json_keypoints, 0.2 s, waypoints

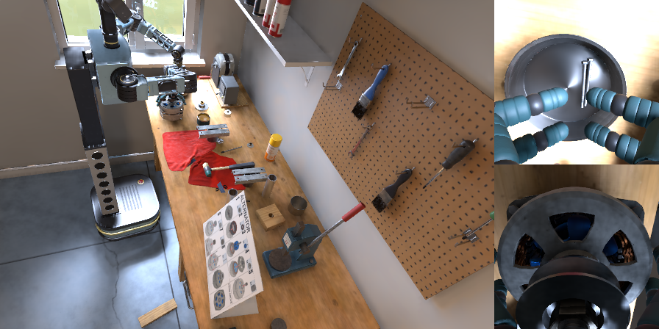R 350 79 94, 1 0 -100, -99 12 0, 112, tips 19 -81 122, 19 79 123, -19 80 123, -19 -81 122. L 459 315 70, 0 0 -100, -5 100 0, 14, tips 19 15 109, 19 -15 109, -19 -15 109, -19 15 109. Base. Camera -85 -1413 1281, 41 55 -72, 89 -42 19
{"right": {"points": [349.9, 78.3, 214.3, 415.9, 70.8, 94.6, 285.1, 86.2, 93.9], "thumb": [19.4, -81.1, 121.8], "index": [18.6, 79.2, 122.9], "middle": [-18.6, 79.6, 122.9], "ring": [-18.6, -80.6, 121.9]}, "left": {"points": [459.8, 314.3, 189.8, 458.7, 331.7, 69.9, 460.3, 297.6, 69.8], "thumb": [18.6, 15.4, 109.4], "index": [18.6, -15.1, 108.9], "middle": [-18.6, -15.2, 109.0], "ring": [-18.6, 15.2, 109.3]}, "base": [0.0, 0.0, 0.000]}

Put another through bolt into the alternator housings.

{"right": {"points": [349.8, 78.0, 214.0, 415.6, 71.1, 94.2, 284.7, 85.2, 93.8], "thumb": [18.4, -91.5, 115.0], "index": [18.6, 88.9, 116.9], "middle": [-18.6, 89.4, 116.8], "ring": [-18.6, -89.8, 116.1]}, "left": {"points": [455.7, 315.4, 151.8, 455.1, 332.3, 31.9, 456.0, 299.0, 31.8], "thumb": [18.6, 15.4, 109.5], "index": [18.6, -14.7, 109.5], "middle": [-18.6, -15.3, 109.1], "ring": [-18.6, 15.2, 109.4]}, "base": [0.3, 0.4, -0.001]}
